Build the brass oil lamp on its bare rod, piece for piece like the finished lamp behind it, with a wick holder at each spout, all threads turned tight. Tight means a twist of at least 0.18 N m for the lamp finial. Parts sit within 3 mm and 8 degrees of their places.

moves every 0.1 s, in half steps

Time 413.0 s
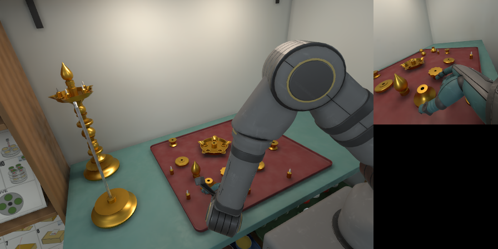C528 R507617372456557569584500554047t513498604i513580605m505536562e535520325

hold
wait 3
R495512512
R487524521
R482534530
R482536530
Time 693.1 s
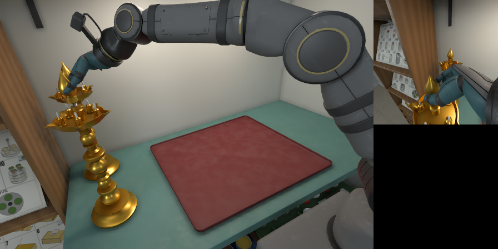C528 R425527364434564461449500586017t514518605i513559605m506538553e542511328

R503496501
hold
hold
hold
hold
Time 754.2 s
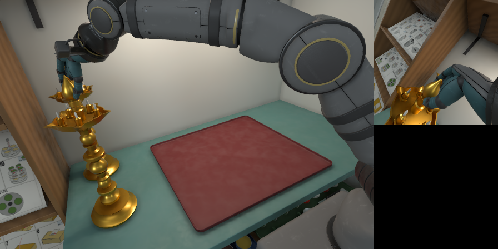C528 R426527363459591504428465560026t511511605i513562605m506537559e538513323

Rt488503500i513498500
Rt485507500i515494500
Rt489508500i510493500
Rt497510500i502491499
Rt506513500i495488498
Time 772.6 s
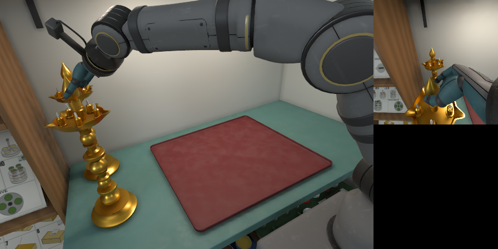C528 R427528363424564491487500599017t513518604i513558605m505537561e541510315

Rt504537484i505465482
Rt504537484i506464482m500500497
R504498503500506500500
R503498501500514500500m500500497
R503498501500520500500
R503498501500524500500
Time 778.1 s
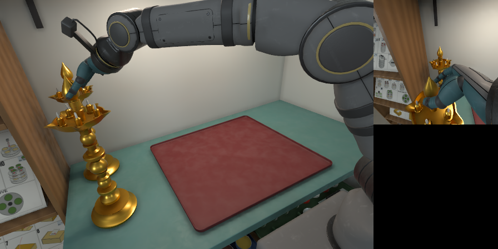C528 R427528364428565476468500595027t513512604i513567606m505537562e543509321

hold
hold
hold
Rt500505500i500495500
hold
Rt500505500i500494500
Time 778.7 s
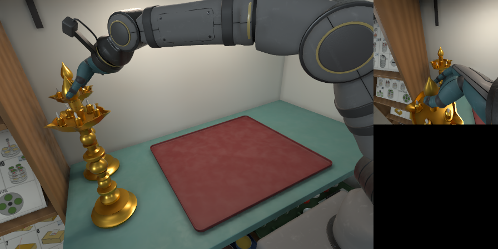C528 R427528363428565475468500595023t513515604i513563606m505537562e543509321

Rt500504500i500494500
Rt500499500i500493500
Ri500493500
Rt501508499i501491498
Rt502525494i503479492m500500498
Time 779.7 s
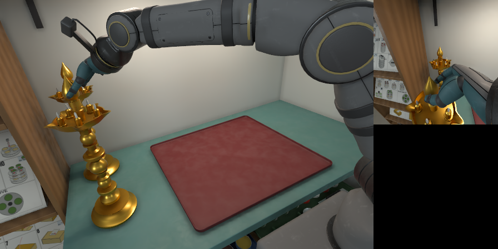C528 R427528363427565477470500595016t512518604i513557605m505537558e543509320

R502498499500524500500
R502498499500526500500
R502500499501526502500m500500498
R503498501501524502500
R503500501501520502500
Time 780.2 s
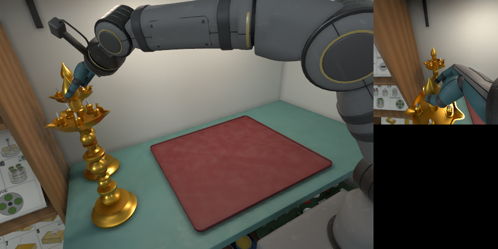C528 R427528363425565489485500599016t511519604i513558606m505537555e542509316

R503500501500516500500t507537484m500500498
R501500502500512500500
R501498502502510499500
R501498502502510499500
R501498502503510501500
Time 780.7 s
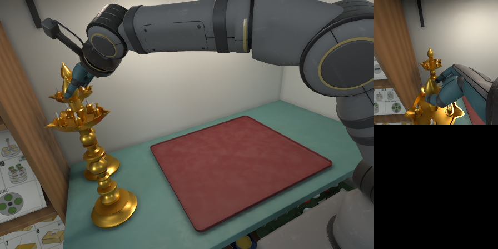C528 R427528363424565494492500600016t512518604i513558606m505537553e540510314

R501498502501510502500
R501498502501510502500
R501498502500510500500
R501498502500510500500
R501498502500510500500
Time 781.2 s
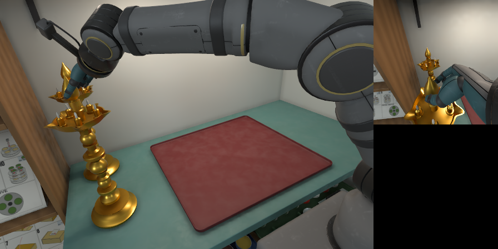C528 R427528363424565498498500600016t511518604i513558606m505537553e539511312

R501498502500510500500
R501498502500510500500
R501498502500510500500
R501500502503510501500
R501500502503510501500
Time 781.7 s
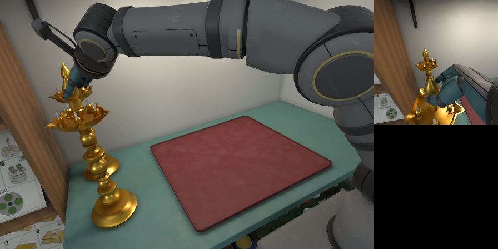C528 R427528363424565503504500600016t511518604i513558606m505537553e538512311

R501498502503510501500t508537483i507463480m500501500
R501498502500514500500
R501498502500518500500
R503498501500524500500
R503498501500526500500
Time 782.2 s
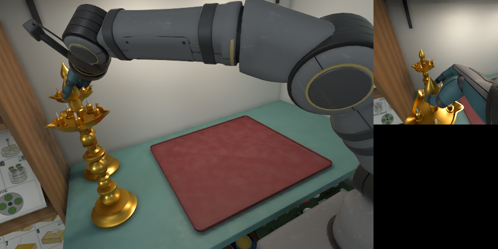C528 R427528363424565510514500599017t511518604i512557606m505538553e535514310

R502498499500526500500
R503498501500520500500
R501498502500516500500
R501498502501512502500
R501498502500512500500
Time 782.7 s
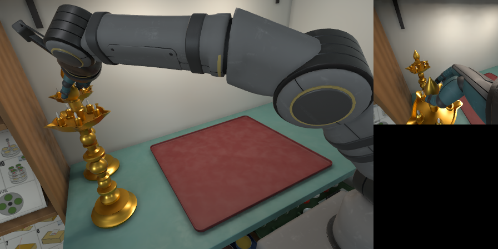C528 R427528363426565519525501597017t511518604i512557606m505538553e531517309

R503498501503510501500
R503500501502508499500
Rt510538484
R502498504500504500500
R502498504
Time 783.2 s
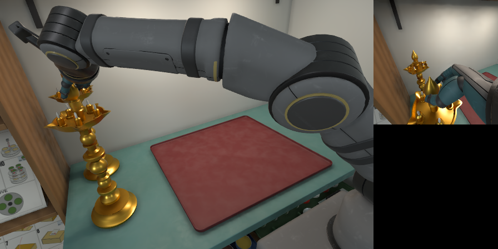C528 R427528363427565522528500596017t512518604i512557606m505538553e530518308

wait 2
Rt507529490i505471488
Rt502511498i501489497
Rt500499500i500501500
Rt500499500i500501500
Rt501499500i500501500
Rt501499500i500502500
Rt501496500i500505500m500500501
Rt502494500i501507500m500499504
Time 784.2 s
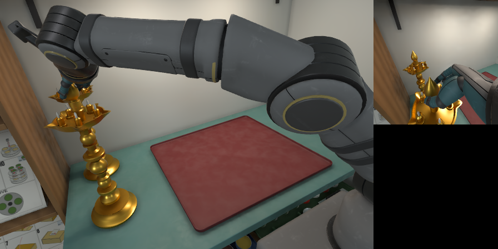C528 R427528363427565522529500596023t511514604i512562606m505538553e530519309

Rt502497500i501505499m500498506
Rt501500500i500502499m500499506
Rm500500505
hold
Rt500501500m500500502
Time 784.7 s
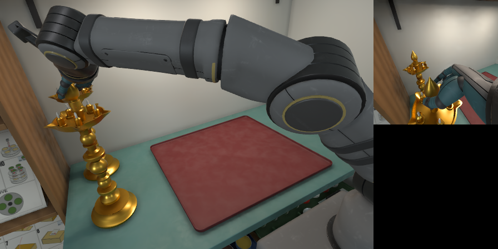C528 R427528363427565522529500596026t513512604i513566605m505537562e530519309

hold
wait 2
R519490494t500494500i500506500
R536482487t500490500i500510500
R551472468
R553468448
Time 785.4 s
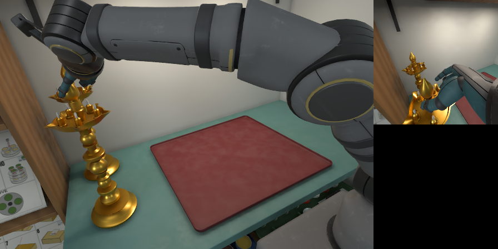C528 R432526360427564522529500596039t513504604i512575605m505536562e534515306

R548464421
R541464400
R536462387
R532462384
R526466399
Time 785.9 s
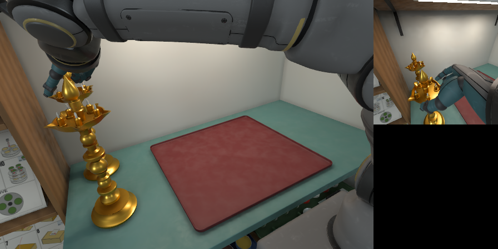C528 R439519340427564522529500596041t513503604i512576605m505536562e543509300

R523470417
R515480448
R508488473
hold
R502500499
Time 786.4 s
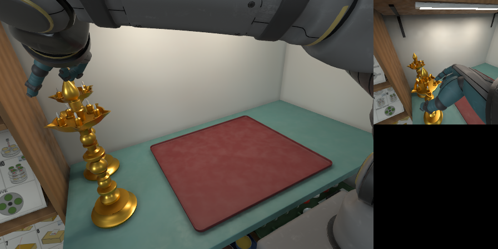C528 R441516331427565522529500596041t513503604i512576605m505536562e545509297

hold
hold
hold
hold
hold
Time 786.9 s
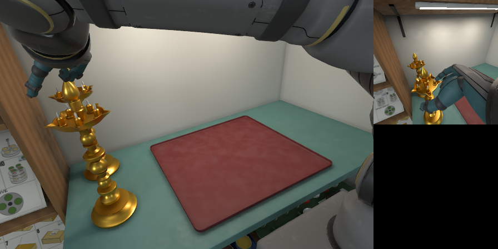C528 R441516331427565522529500596041t513503604i512576605m505536562e545509297

hold
hold
hold
hold
hold
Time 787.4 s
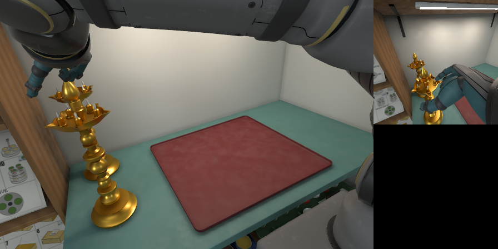C528 R441516331427565522529500596041t513503604i512576605m505536562e545509297

done
